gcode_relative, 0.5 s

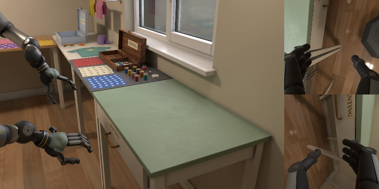R 359 -252 733, 77 5 -64, 64 -7 77, 54, tips 0 -36 145, 23 36 147, 0 36 147, -23 36 147. L 364 164 823, 47 -18 -87, -88 -10 -46, 104, tips 0 61 145, 23 -61 147, 0 -61 147, -23 -61 147. Base. Camera 238 -1102 1327, 37 84 -39, 91 -41 -1

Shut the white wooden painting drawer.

T1 G91 G1 X0.0 Y0.0 Z0.0 A0.0 B0.0 C0.0 S97.4
T1 M100 (thumb) 0.0 -17.3 0.2
T1 M100 (index) 0.0 17.8 0.2
T1 M100 (middle) 0.0 17.8 0.2
T1 M100 (ring) 0.0 17.0 0.2
T2 G91 G1 X0.0 Y0.0 Z0.0 A0.0 B0.0 C0.0 S126.1
T2 M100 (thumb) 0.0 10.1 -0.5
T2 M100 (index) 0.0 -9.1 0.1
T2 M100 (middle) 0.0 -9.0 -1.0
T2 M100 (ring) 0.0 -8.5 -0.3
